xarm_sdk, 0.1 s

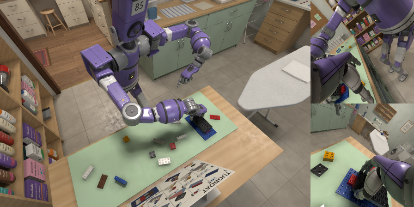R 522 111 915, 1 0 -100, 22 98 0, 58, tips 15 10 124, 24 82 125, 6 82 125, -10 43 56. L 329 226 1000, 0 0 -100, 22 97 0, 72, tips 15 13 123, 16 -105 124, 6 -43 76, -10 -40 66. Base. Camera 733 -429 1729, -45 42 -79, 71 71 -3
right.set_servo_cartesian([522.1, 111.1, 915.3, -180.0, 0.3, 167.5])
right.set_gripper_position(510)
right.move_thumb(14.7, 9.6, 124.0)
right.move_index(24.2, 82.0, 125.1)
right.move_middle(6.1, 82.4, 124.8)
right.move_ring(-9.8, 43.2, 55.8)
left.set_servo_cartesian([329.5, 226.4, 1000.5, 179.8, 0.1, 167.1])
left.set_gripper_position(637)
left.move_thumb(14.9, 12.6, 122.8)
left.move_index(15.9, -105.4, 123.9)
left.move_middle(6.3, -43.4, 75.6)
left.move_ring(-9.9, -40.2, 65.6)
base.move(0.0, 0.0, 0.0)

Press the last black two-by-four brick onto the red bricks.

right.set_servo_cartesian([522.1, 111.0, 913.1, -179.9, 0.3, 167.5])
right.set_gripper_position(378)
right.move_thumb(16.7, 34.6, 121.0)
right.move_index(23.2, 70.0, 124.1)
right.move_middle(6.1, 71.4, 122.8)
right.move_ring(-9.8, 43.3, 55.9)
left.set_servo_cartesian([329.8, 226.5, 1000.3, 179.8, 0.1, 167.1])
left.set_gripper_position(587)
left.move_thumb(14.9, 4.6, 124.8)
left.move_index(14.9, -103.4, 124.9)
left.move_middle(6.4, -44.0, 74.6)
left.move_ring(-9.9, -40.2, 65.7)
